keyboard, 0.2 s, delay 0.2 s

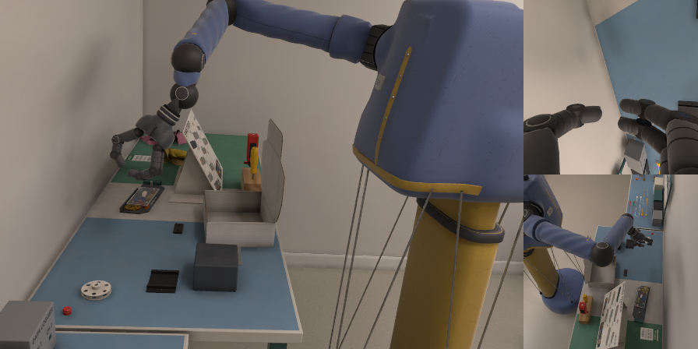R -340 431 1227, -56 80 -21, 82 50 -27, 24, tips 0 -24 159, 15 22 160, -15 22 160. Camera 666, 3 32 95, 100 -8 0

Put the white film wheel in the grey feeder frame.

> a5 w18 e1
